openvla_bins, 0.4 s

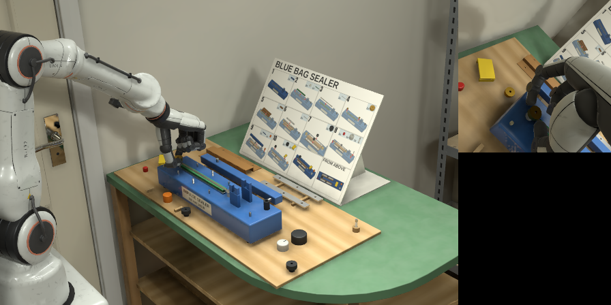R -134 27 1961, 7 89 45, 61 -40 69, 7, tips 9 46 154, 40 85 157, 9 64 98, -14 58 89, -31 58 80. Base. Camera 960, -5 -90 -44

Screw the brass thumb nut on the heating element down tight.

128 128 128 128 128 128 0 134 133 127 124 122 127 128 128 128 128 128 128 128 128 128 128 128 128
